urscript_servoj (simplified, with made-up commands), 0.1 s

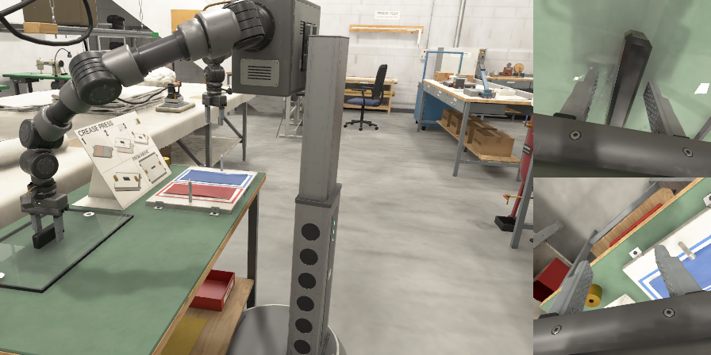R joints 95 51 -121 110 -63 -6 75, 453 -372 207, 1 0 -100, -95 32 -1, 70. L joints 67 39 -118 47 -45 13 28, 537 506 24, 1 0 -100, 99 17 1, 52. Torso joints 927. Base. Camera -355 1291 553, 30 -90 -31, -95 -32 3
right: servoj([1.6567, 0.8969, -2.1088, 1.9223, -1.1038, -0.1102, 1.3073])
right: rq_move(92)
left: servoj([1.1751, 0.6823, -2.0650, 0.8228, -0.7922, 0.2233, 0.4835])
left: rq_move(133)
set_torso([0.927])
set_base([0.000, 0.000, 0.0000])

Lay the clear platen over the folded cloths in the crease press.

right: servoj([1.6563, 0.8967, -2.1088, 1.9212, -1.1036, -0.1096, 1.3065])
left: servoj([1.1758, 0.6817, -2.0652, 0.8219, -0.7933, 0.2241, 0.4833])
left: rq_move(226)
